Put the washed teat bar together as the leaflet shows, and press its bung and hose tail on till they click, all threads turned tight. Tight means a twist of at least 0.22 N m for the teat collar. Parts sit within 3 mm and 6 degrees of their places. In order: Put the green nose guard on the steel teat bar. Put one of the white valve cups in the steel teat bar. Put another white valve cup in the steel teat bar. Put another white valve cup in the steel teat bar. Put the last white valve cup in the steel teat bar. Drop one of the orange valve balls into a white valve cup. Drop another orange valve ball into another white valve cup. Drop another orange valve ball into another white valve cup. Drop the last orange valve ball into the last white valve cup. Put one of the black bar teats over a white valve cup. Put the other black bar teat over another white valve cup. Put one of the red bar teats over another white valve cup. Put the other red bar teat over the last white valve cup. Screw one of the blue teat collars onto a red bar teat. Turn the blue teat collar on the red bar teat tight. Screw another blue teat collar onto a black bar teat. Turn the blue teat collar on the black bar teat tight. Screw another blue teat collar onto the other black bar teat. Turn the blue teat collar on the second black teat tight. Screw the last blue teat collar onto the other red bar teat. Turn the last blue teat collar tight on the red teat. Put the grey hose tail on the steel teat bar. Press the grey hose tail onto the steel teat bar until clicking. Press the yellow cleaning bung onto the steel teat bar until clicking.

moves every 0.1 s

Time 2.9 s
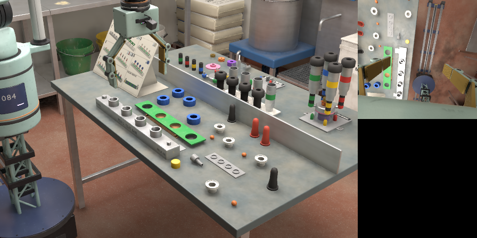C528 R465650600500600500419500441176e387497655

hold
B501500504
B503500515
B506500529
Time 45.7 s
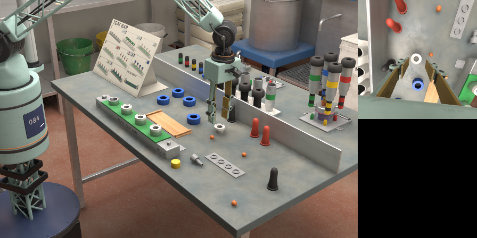C528 R538716661497600501422498437061e448561679

R502510499
R499504500
hold
hold
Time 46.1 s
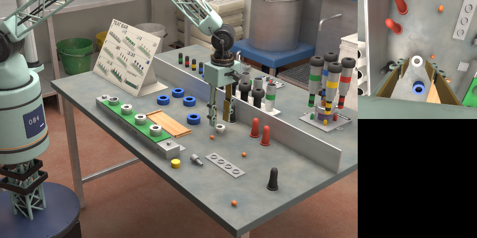C528 R538719661500600500422500437061e448561679

hold
R501506500
R501512501
R501513501500501499500
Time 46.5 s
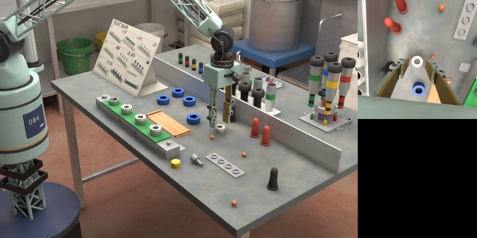C528 R539722661500600500422500437061e449562679

R500508500
R500504499
R500502500
hold
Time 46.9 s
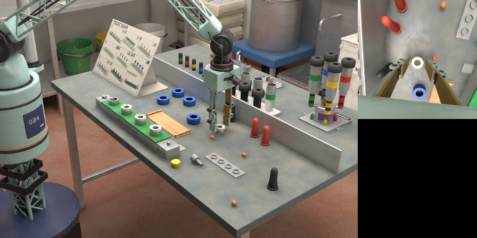C528 R539724661501600500421500438061e449563678

R500500500500500500479
R500501500
hold
hold
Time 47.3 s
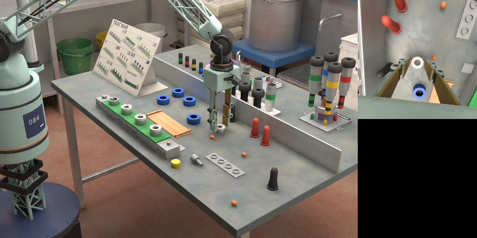C528 R539724661501600500421500438050e450563678

hold
hold
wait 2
R500495500
R498488501
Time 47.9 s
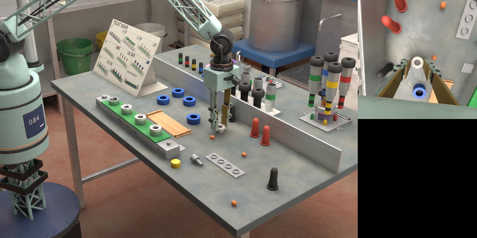C528 R539723661501600500421500438044e449563678

R486477505
R473470510500499500500
R457471516
R445478520500499502500
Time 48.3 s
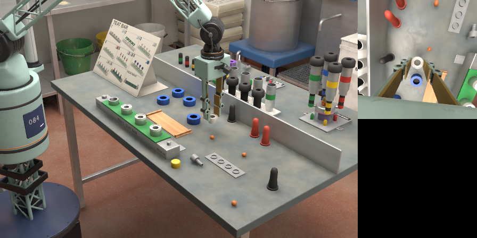C528 R528713665503600499422502437044e439549681

R439484522500498503500
R438487523501498503500
R439490523501498503500
R438491523
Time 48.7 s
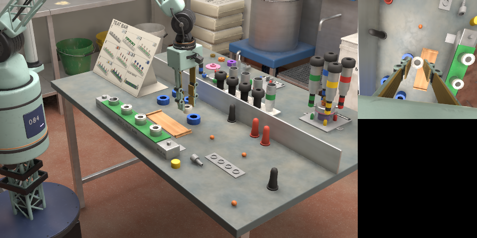C528 R502707674504600499424502435044e424532687

R437490523501498504500
R438490523501498503500
R438491524501497503500
R438491524501497503500
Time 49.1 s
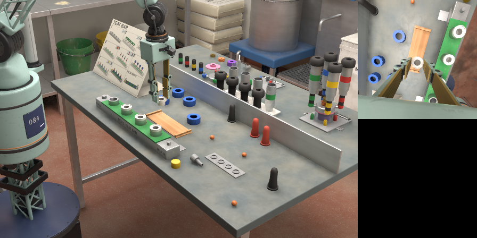C528 R475703684503600499426502433044e408519693

R438491523501497503500
R438491522501497503500
R438493523501496503500
R438495523501496504500
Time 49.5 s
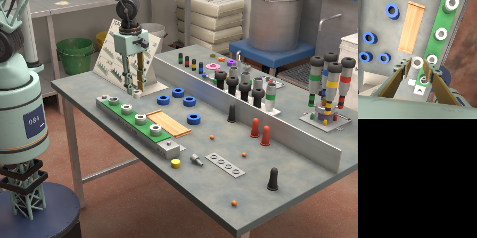C528 R449699694504600499429502430044e392509699

R441498522501496504500
R449503519501496503500
R467512512
R484518506
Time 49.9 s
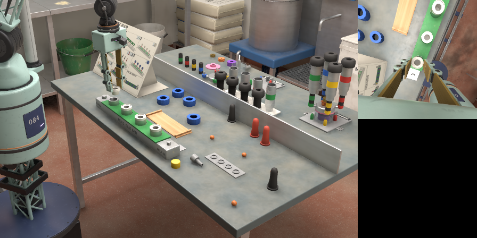C528 R427700702503600499433501426044e384505703

R495516501501499503500
R499509500
hold
hold
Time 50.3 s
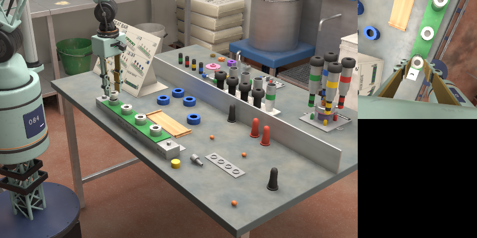C528 R426705702500600500433500426044e390508703

R500500500
hold
R500501500
R499502500
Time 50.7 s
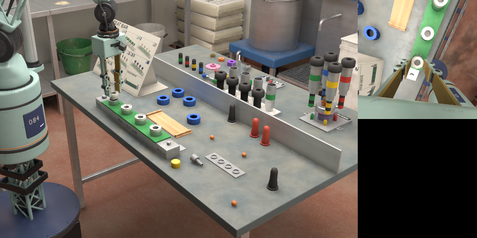C528 R426705702500600500433500426044e390508703

R499504501
R500505501
R501506500
R500506500
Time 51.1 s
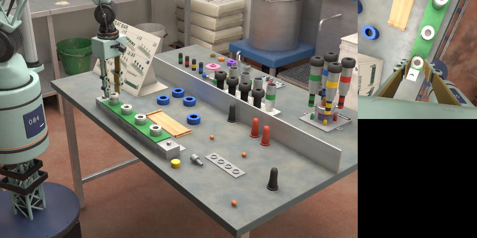C528 R426707702500600500433500426044e393509703

R500506500
R500505500
R500505500
R500506500
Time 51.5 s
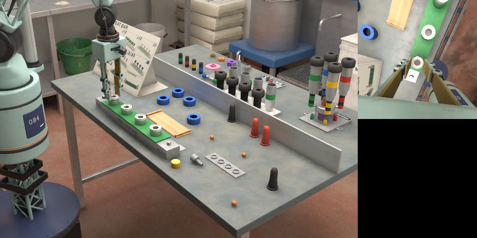C528 R426709702500600500433500426044e396511703

R500505500
R500503500
hold
hold
R500500500500500500510
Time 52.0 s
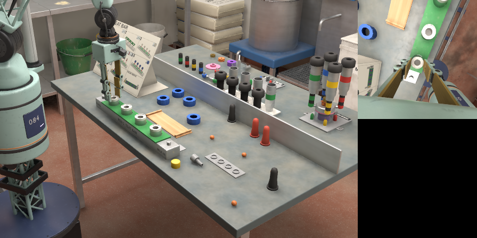C528 R426711702500600500433500426044e397512703

hold
hold
hold
hold
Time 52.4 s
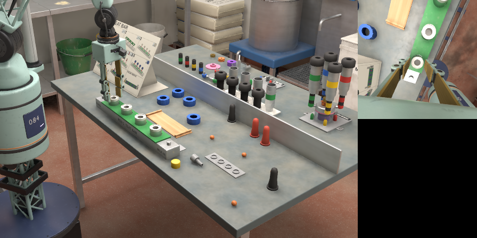C528 R426711702500600500433500426054e397512703

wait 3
R500495500
R502489499
R512482494500502500500
R525479487500503500478
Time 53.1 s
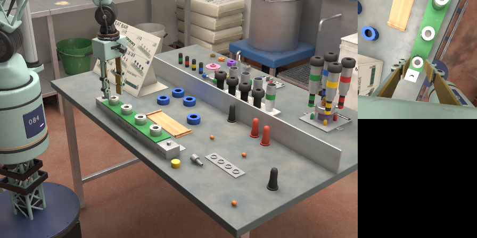C528 R428706701501600500432500426054e393509702

R540484478500505500500
R552491472500506500500
R558499468500506500500
R558503467499505499500
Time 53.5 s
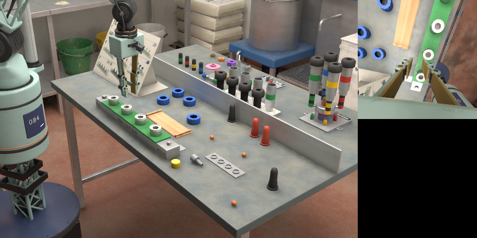C528 R448701690499600501427500432032e396511695

R558506468498505499500
R558507468498504498500
R558507468498504498500
R557506468499504498500
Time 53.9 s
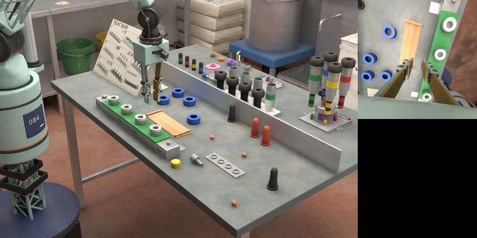C528 R473704677498600501423499437032e410521688

R559507469499503498500
R559507468498503497500
R558507468498503497500
R558508468498503497500
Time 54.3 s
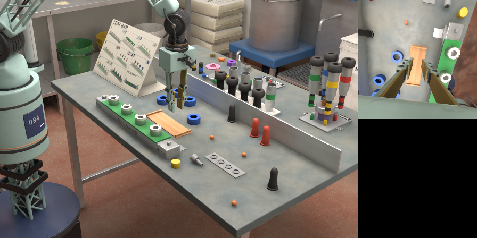C528 R497706664498600501420499441032e423533680

R559510467
R558513469499502497500
R554519471499502497500
R547525474498502497500
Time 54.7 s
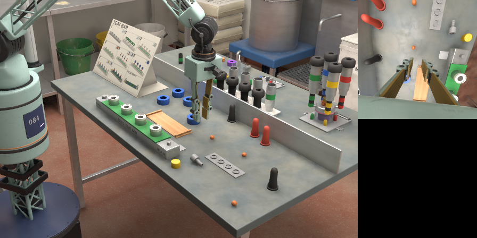C528 R522711651498600501418499443032e437549673

R531528484
R515526492
R505519498499500497500
R501510500
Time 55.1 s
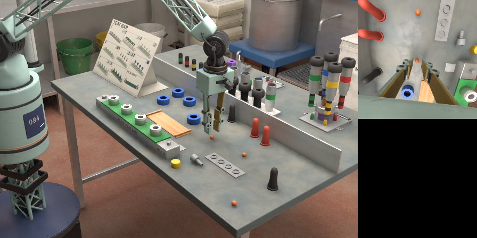C528 R530721646499600500417499444032e445560669

R499504501
hold
hold
hold
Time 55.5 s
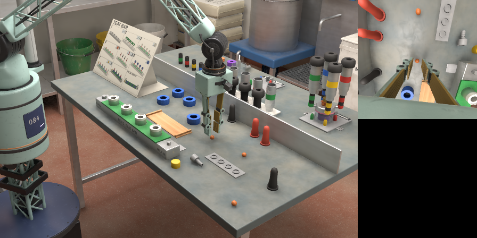C528 R530722646500600500417500444032e445559670

R501507500
R501514500
R500516500
R500510500
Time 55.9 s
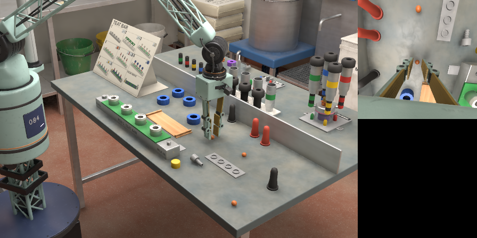C528 R530727646500600500417500444032e447562669

R500504500
hold
hold
R500500500500500500482
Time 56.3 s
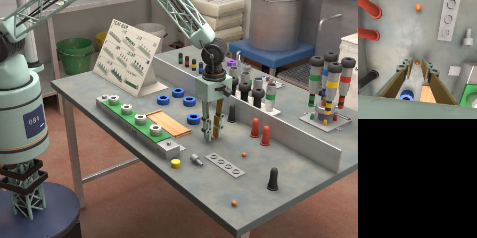C528 R530728646500600500417500444032e447563669

hold
hold
hold
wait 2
R500495500
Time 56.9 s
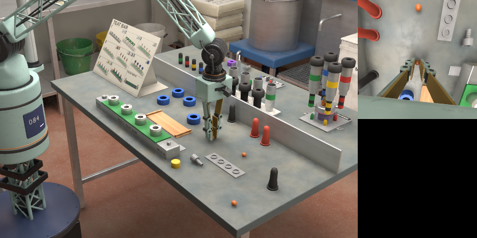C528 R530728646500600500417500444017e447563669

R498488501
R489478504
R477471509
R461470515500499500500
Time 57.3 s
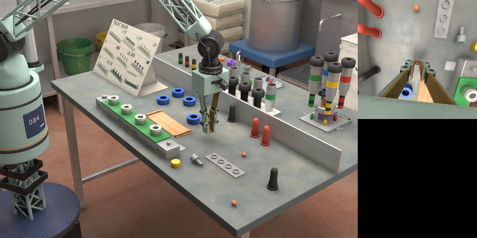C528 R525720648501600500417501444017e441555671

R450474519
R444480522
R442484523500499502500
R441486522
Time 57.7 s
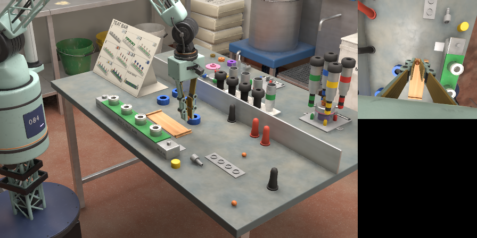C528 R503710657503600499418502443017e426536677

R441487522501499503500
R441487522
R441488522501498503500
R441488522501498503500
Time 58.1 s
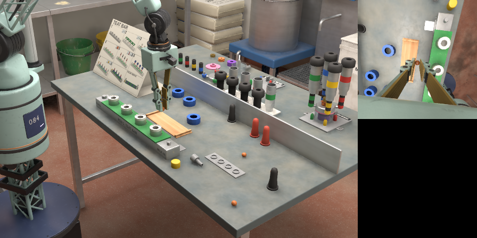C528 R478705666503600499419502442017e411522682

R441489523501498503500
R442491523501498503500
R443494522501498503500
R451501518
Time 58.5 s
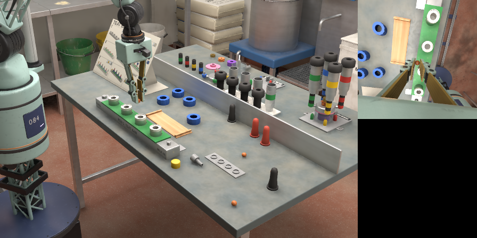C528 R452701676503600499421502439017e396512688

R464508514501499503500
R481516507
R493520502
R500517500
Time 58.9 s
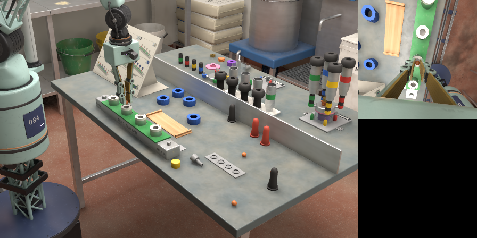C528 R442706680502600499421501439017e397512689

R500510500
hold
hold
hold
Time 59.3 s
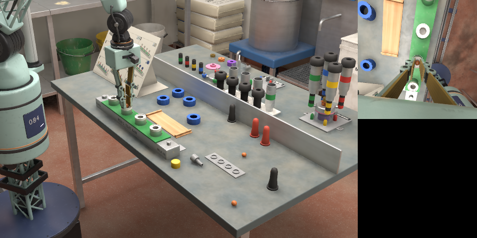C528 R442709680500600500421500439017e400514688

R500500500500500500511
R500501500
hold
hold
